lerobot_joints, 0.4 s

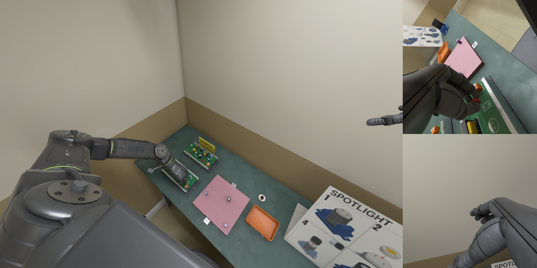R joints 142 62 -113 134 -110 68 -45, 480 -161 582, 46 57 -68, 77 -64 -1, 81, tips 13 -10 103, 18 89 104, 3 90 105, -11 90 102, -24 88 86. L joints 37 67 -80 91 119 -39 -112, 372 294 64, 19 -3 -98, 16 99 0, 4, tips 12 -31 104, 20 -47 105, 5 -47 105, -9 -34 49, -18 -34 44. Torso joints 906. Base. Camera 123 40 757, 60 34 -73, 49 -87 0
{"right_j1.pos": 142.0, "right_j2.pos": 61.8, "right_j3.pos": -113.3, "right_j4.pos": 134.2, "right_j5.pos": -110.4, "right_j6.pos": 68.0, "right_j7.pos": -45.3, "right_grip.pos": 100, "right_thumb_x.pos": 12.6, "right_thumb_y.pos": -10.4, "right_thumb_z.pos": 103.3, "right_index_x.pos": 17.7, "right_index_y.pos": 89.0, "right_index_z.pos": 104.3, "right_middle_x.pos": 3.3, "right_middle_y.pos": 89.6, "right_middle_z.pos": 105.3, "right_ring_x.pos": -10.6, "right_ring_y.pos": 89.9, "right_ring_z.pos": 102.2, "right_little_x.pos": -23.7, "right_little_y.pos": 87.9, "right_little_z.pos": 85.8, "left_j1.pos": 36.7, "left_j2.pos": 66.9, "left_j3.pos": -80.4, "left_j4.pos": 90.5, "left_j5.pos": 118.7, "left_j6.pos": -39.5, "left_j7.pos": -111.5, "left_grip.pos": 5, "left_thumb_x.pos": 12.4, "left_thumb_y.pos": -30.8, "left_thumb_z.pos": 104.4, "left_index_x.pos": 20.0, "left_index_y.pos": -47.3, "left_index_z.pos": 105.5, "left_middle_x.pos": 5.5, "left_middle_y.pos": -47.3, "left_middle_z.pos": 105.4, "left_ring_x.pos": -8.7, "left_ring_y.pos": -34.4, "left_ring_z.pos": 48.6, "left_little_x.pos": -18.0, "left_little_y.pos": -34.1, "left_little_z.pos": 43.9, "t1.pos": 906.0, "forward.pos": 0.0, "left.pos": 0.0, "turn_left.pos": 0.0}

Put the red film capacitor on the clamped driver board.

{"right_j1.pos": 142.0, "right_j2.pos": 61.8, "right_j3.pos": -113.3, "right_j4.pos": 134.2, "right_j5.pos": -110.4, "right_j6.pos": 68.1, "right_j7.pos": -45.3, "right_grip.pos": 100, "right_thumb_x.pos": 12.5, "right_thumb_y.pos": -10.3, "right_thumb_z.pos": 103.3, "right_index_x.pos": 17.8, "right_index_y.pos": 89.0, "right_index_z.pos": 104.3, "right_middle_x.pos": 3.3, "right_middle_y.pos": 89.6, "right_middle_z.pos": 105.3, "right_ring_x.pos": -10.6, "right_ring_y.pos": 89.9, "right_ring_z.pos": 102.2, "right_little_x.pos": -23.7, "right_little_y.pos": 87.8, "right_little_z.pos": 85.8, "left_j1.pos": 35.8, "left_j2.pos": 65.5, "left_j3.pos": -80.0, "left_j4.pos": 87.9, "left_j5.pos": 119.4, "left_j6.pos": -40.5, "left_j7.pos": -114.2, "left_grip.pos": 0, "left_thumb_x.pos": 13.3, "left_thumb_y.pos": -39.4, "left_thumb_z.pos": 101.6, "left_index_x.pos": 19.0, "left_index_y.pos": -42.4, "left_index_z.pos": 103.7, "left_middle_x.pos": 5.1, "left_middle_y.pos": -42.7, "left_middle_z.pos": 103.4, "left_ring_x.pos": -8.8, "left_ring_y.pos": -34.6, "left_ring_z.pos": 48.5, "left_little_x.pos": -17.7, "left_little_y.pos": -34.1, "left_little_z.pos": 43.8, "t1.pos": 906.1, "forward.pos": -0.1, "left.pos": -0.1, "turn_left.pos": 0.0}
